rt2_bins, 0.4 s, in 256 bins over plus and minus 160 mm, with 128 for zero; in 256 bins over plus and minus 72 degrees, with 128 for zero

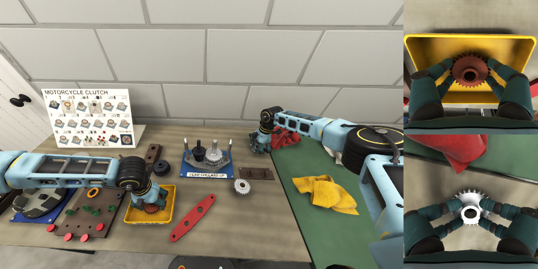R 581 -315 3, 0 0 -100, -99 -12 0, 24, tips 18 -20 109, 19 20 109, -19 20 109, -19 -20 109. L 324 174 18, 0 0 -100, -3 -100 0, 57, tips 19 35 130, 19 -38 131, -19 -40 131, -19 38 131. Base. Head -2 45. Camera 136 -3 562, 71 -3 -70, -4 -100 0

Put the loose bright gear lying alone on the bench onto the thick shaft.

0 128 128 128 128 128 128 238 128 132 128 128 125 128 128 125 128 128 131 128 128 128 128 128 128 128 102 128 148 131 129 98 134 129 97 135 129 159 135 128 128 128 128 128
